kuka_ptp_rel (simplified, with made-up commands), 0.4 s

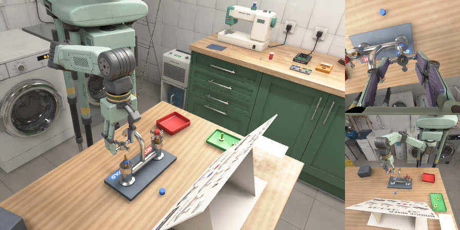R joints 65 119 -84 71 -65 104 5, 735 -241 169, 0 -1 -100, 10 -100 1, 57. Torso joints 598. Base. Camera 1291 -498 681, -65 52 -56, 59 80 6

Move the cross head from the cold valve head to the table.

PTP_REL {A1 12.26, A2 -3.47, A3 1.66, A4 16.38, A5 -0.91, A6 -5.93, A7 2.32}
GRIP(47.6)
